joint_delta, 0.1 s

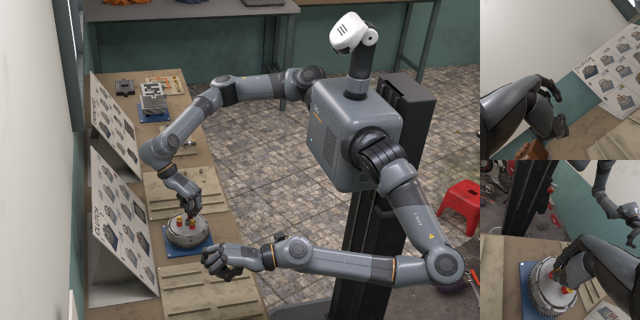R joints 66 44 -67 84 118 -84 -90, 516 -68 96, -4 4 -100, -74 67 5, 5, tips 17 36 123, 24 56 125, 6 59 125, -13 41 63. L joints -24 56 -3 129 -6 -19 57, 529 307 198, 64 -12 -75, -74 14 -66, 13, tips 17 -26 108, 26 -67 110, 6 -44 75, -13 -40 67. Torso joints 710. Base. Camera 731 1221 1154, -23 -80 -55, -97 25 4

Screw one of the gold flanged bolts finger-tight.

R454596508627472683720495t501510497i500494498m500494497r500501498 L500500500499500500500500t500500500i500500500m500500500r500500499 B500500500
